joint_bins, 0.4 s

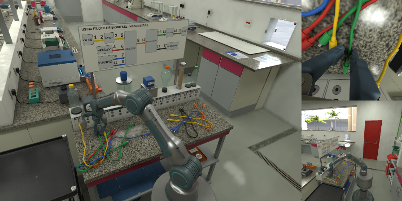R joints -32 43 80 6 50 27, 589 376 24, 6 13 -99, -2 99 13, 22. Torso joints 97. Base. Camera -452 389 962, 78 -30 -55, -33 -94 4

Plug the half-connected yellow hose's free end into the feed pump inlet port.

128 124 126 127 135 129 74 128 128 128 128
